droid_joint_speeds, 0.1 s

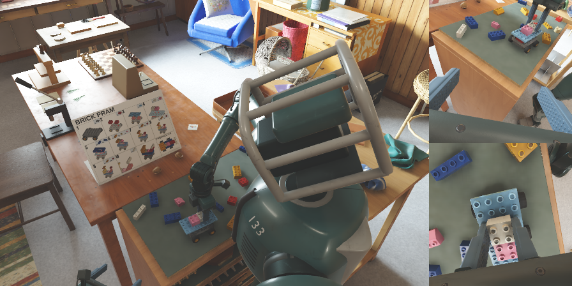R joints 65 77 -106 129 -123 63 27, 274 -305 93, 1 0 -100, -55 83 -1, 31. L joints 57 19 -75 55 129 -69 84, 485 -21 149, -30 -84 -45, -94 34 0, 110. Torso joints 461. Base. Camera 169 450 1055, 6 -77 -64, -100 -7 -1

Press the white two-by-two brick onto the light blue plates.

[0.32, -0.09, -0.46, -0.07, -0.05, -0.16, 0.09, 0.80, 0.00, -0.01, 0.00, -0.01, 0.00, 0.00, 0.00, 0.00, -0.002, 0.000, 0.000, 0.00]
